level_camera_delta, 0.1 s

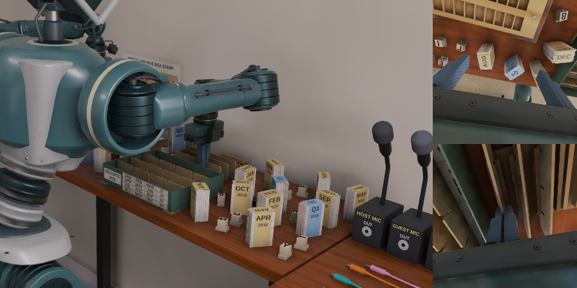R -8 532 1484, 0 100 0, 67 0 74, 2. L -342 394 1653, -1 100 -1, 74 0 -67, 110. Base. Camera 1377, 2 30 95, 100 -5 0

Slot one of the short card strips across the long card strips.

R500485500500500500498 L500500500 B500500500
